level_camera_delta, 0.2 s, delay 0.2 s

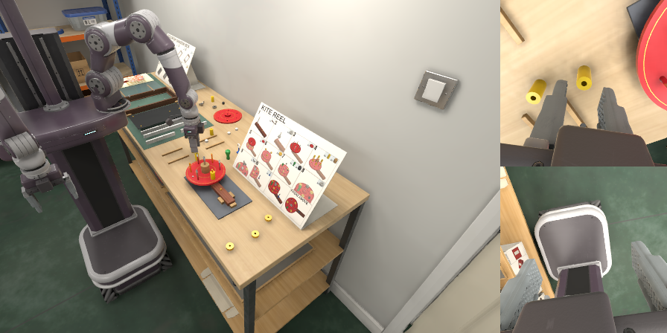R -630 656 617, 0 100 0, -81 0 -59, 94. L -234 685 965, 0 100 0, -5 0 -100, 34. Base. Camera 755, 0 64 77, 100 0 0

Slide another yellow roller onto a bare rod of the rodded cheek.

R500500500 L501536500500500500500 B500500500
